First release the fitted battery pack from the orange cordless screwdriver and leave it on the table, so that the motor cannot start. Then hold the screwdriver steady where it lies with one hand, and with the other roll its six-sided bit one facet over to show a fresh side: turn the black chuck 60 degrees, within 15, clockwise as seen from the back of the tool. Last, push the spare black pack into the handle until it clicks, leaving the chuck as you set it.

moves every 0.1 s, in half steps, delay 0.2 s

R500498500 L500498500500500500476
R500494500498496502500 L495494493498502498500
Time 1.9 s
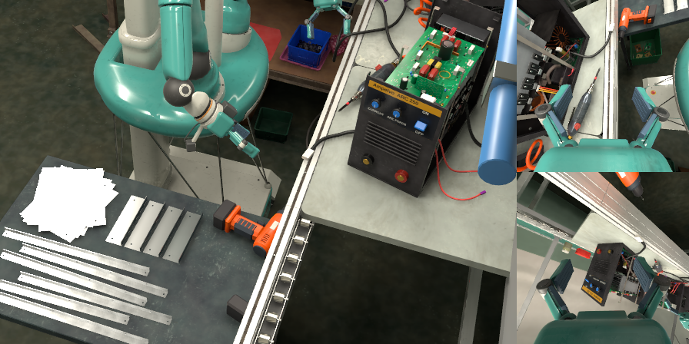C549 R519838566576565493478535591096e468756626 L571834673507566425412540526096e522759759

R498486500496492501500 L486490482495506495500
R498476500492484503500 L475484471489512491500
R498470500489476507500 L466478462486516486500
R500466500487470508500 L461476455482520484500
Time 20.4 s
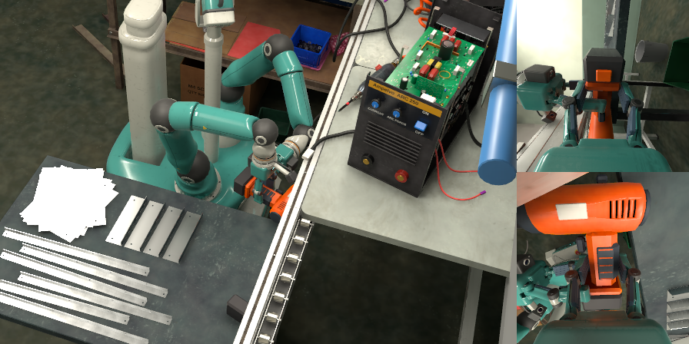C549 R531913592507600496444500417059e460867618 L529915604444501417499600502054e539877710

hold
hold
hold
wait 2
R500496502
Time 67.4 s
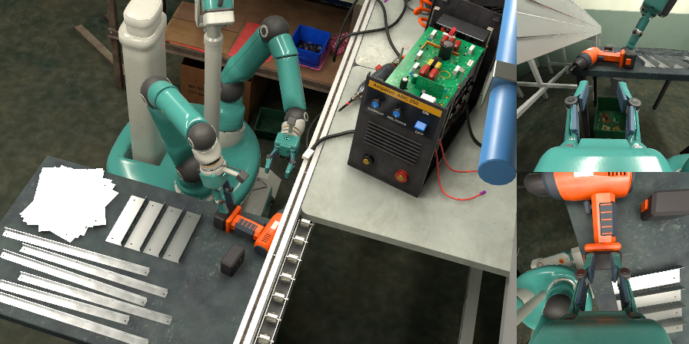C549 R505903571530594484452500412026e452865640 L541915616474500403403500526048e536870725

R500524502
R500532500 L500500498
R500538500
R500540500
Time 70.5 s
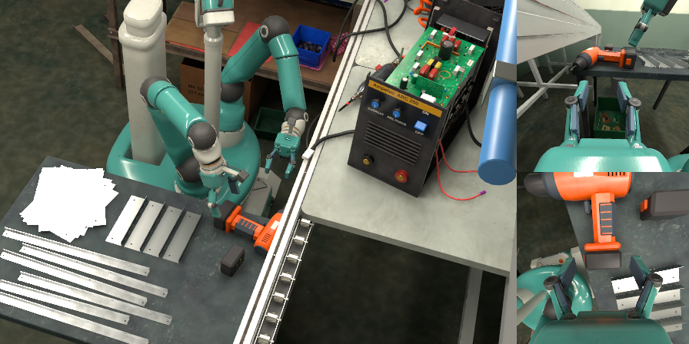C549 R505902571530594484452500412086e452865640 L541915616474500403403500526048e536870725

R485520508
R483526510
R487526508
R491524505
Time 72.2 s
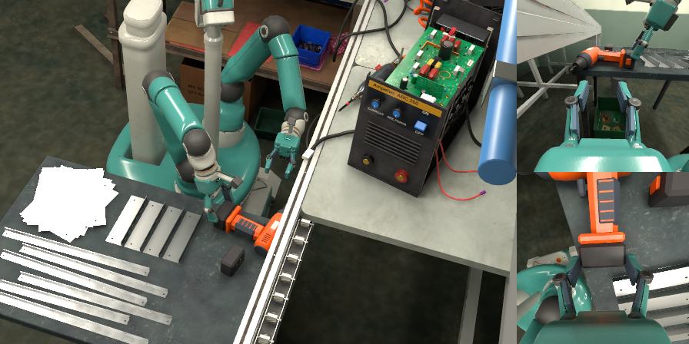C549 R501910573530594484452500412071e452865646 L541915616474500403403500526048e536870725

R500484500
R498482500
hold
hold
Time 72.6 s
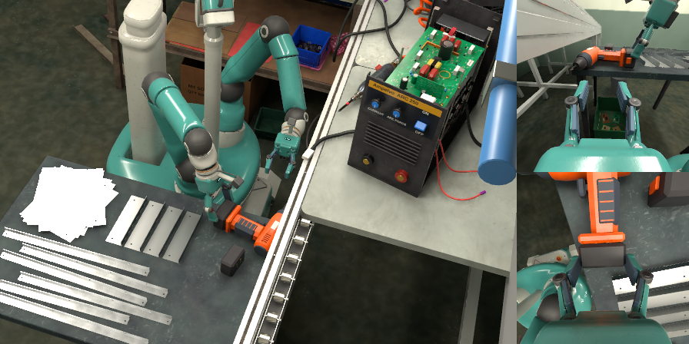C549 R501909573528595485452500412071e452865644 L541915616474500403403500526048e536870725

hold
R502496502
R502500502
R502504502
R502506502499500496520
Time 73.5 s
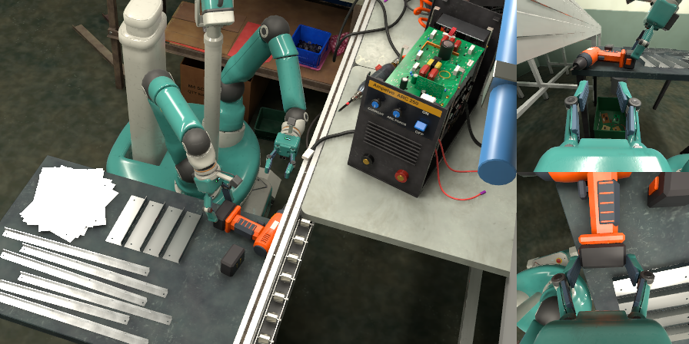C549 R501910573530594483452500412083e452865647 L541915616474500403403500526048e536870725

hold
R500496502
R496484503
R491468505
R485450508
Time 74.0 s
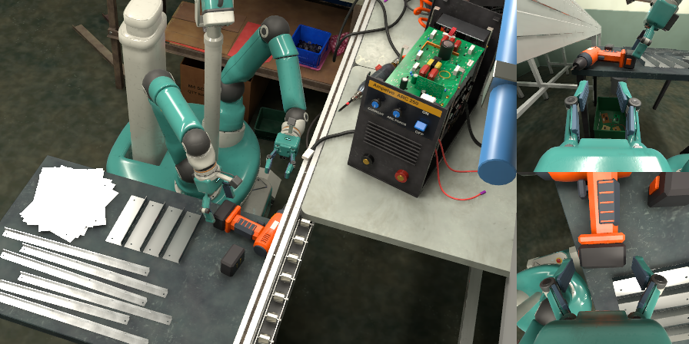C549 R501910573530594483452500412092e452865647 L541915616474500403403500526048e536870725

R478436511
R476426513
R478426513
R483440510
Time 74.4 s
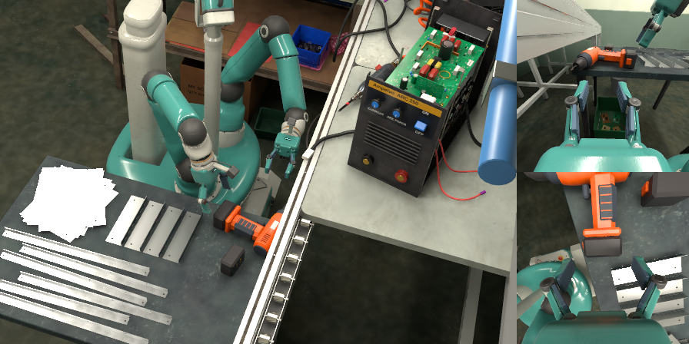C549 R497898575530594483452500412092e451865647 L541915616474500403403500526048e536870725

R487458506
R494478503
R498492502
hold
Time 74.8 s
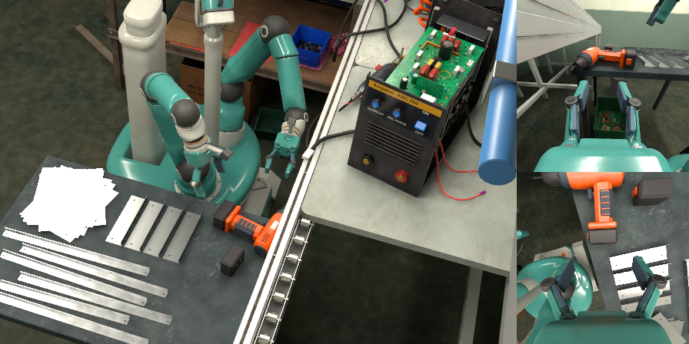C549 R494887577530594483452500412091e451865645 L541915616474500403403500526048e536870725

hold
hold
hold
hold
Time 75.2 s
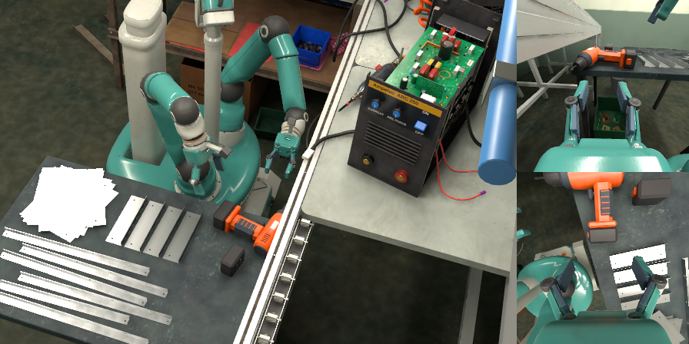C549 R494887577530594483452500412091e451865645 L541915616474500403403500526048e536870725

hold
hold
hold
hold
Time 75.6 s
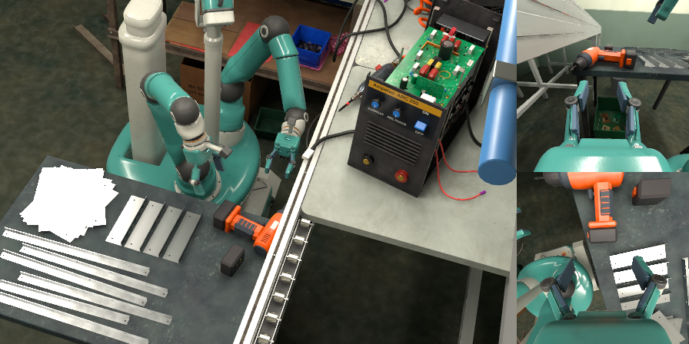C549 R494887577530594483452500412091e451865645 L541915616474500403403500526048e536870725

done
